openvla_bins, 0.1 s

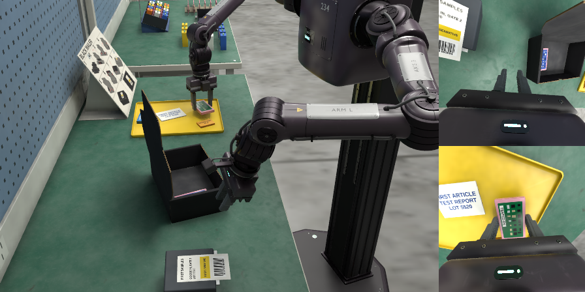R -67 -161 1750, 1 86 51, 89 -24 38, 57. L 8 132 1066, -32 66 68, -25 -75 61, 22. Base. Camera 806, -1 -86 -52

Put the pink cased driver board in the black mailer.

125 130 110 127 130 128 109 128 128 128 128 128 128 51 128 128 128
